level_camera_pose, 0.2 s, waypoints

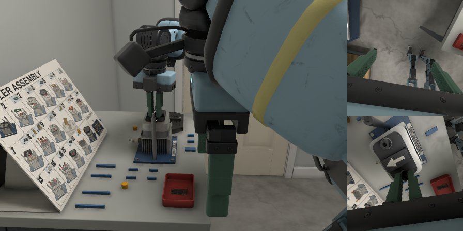R -54 327 795, -1 100 0, 95 1 -31, 13. L 42 190 288, 0 100 0, 1 0 100, 110. Base. Camera 471, 0 39 92, 100 0 0
R486582449499600500595501469013 L511547322500600500501500600110 B500500500

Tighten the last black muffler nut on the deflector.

R487581448499600500593501464027
